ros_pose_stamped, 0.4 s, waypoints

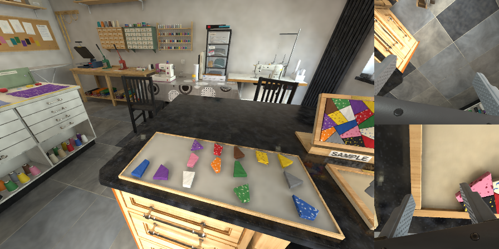R 124 -612 71, 0 -1 -100, -38 -93 1, 65. L 218 263 432, 0 0 -100, 0 100 0, 110. Base. Head -23 31. Camera 123 -35 413, 79 -34 -51, -39 -92 0
right_pose: {position: {x: 0.1242, y: -0.6121, z: 0.0709}, orientation: {x: 0.981, y: -0.192, z: 0.002, w: 0.006}}
right_gripper: {position: 0.0653}
left_pose: {position: {x: 0.2176, y: 0.2632, z: 0.4325}, orientation: {x: -0.001, y: 1.000, z: 0.000, w: 0.001}}
left_gripper: {position: 0.1100}
base: {forward: 0.0000, left: 0.0000, turn_left: 0.000}
head: {pan: -0.403, tilt: 0.535}

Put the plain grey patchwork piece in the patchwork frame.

right_pose: {position: {x: 0.2383, y: -0.5057, z: 0.0662}, orientation: {x: 0.950, y: -0.312, z: 0.000, w: 0.005}}
left_pose: {position: {x: 0.2179, y: 0.2630, z: 0.4325}, orientation: {x: -0.001, y: 1.000, z: 0.000, w: 0.000}}
base: {forward: 0.0000, left: 0.0001, turn_left: 0.000}
